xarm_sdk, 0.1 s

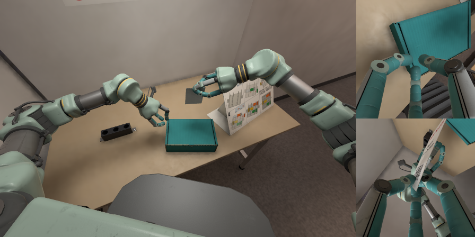R 551 31 315, -1 86 -51, -97 -13 -20, 0, tips 0 -8 146, 4 2 145, -7 5 145. L 502 164 155, 21 -44 -87, 39 -79 48, 12, tips 0 14 147, 12 -7 147, -12 -7 147. Base. Camera 103 16 665, 63 12 -77, 19 -98 0
right.set_servo_cartesian([551.3, 30.6, 314.9, -159.2, 56.7, -64.8])
right.set_gripper_position(0)
right.move_thumb(0.0, -8.4, 146.2)
right.move_index(4.3, 2.5, 144.8)
right.move_middle(-6.5, 4.8, 145.0)
left.set_servo_cartesian([502.0, 164.1, 155.1, 151.0, 0.1, 26.1])
left.set_gripper_position(72)
left.move_thumb(0.0, 14.3, 146.6)
left.move_index(12.0, -7.0, 146.6)
left.move_middle(-12.0, -7.0, 146.6)
base.move(0.0, 0.0, 0.0)

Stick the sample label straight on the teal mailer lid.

right.set_servo_cartesian([551.7, 32.1, 259.4, -162.6, 57.8, -69.2])
right.move_thumb(0.0, 1.7, 140.9)
right.move_index(-6.8, -3.6, 137.6)
right.move_middle(4.6, -2.3, 137.9)
left.set_servo_cartesian([524.9, 145.8, 149.7, 150.9, -0.2, 25.9])
left.set_gripper_position(75)
left.move_thumb(0.0, 14.5, 146.6)
left.move_index(12.0, -6.6, 147.0)
left.move_middle(-11.8, -7.4, 147.0)
base.move(0.0, 0.1, 0.0)
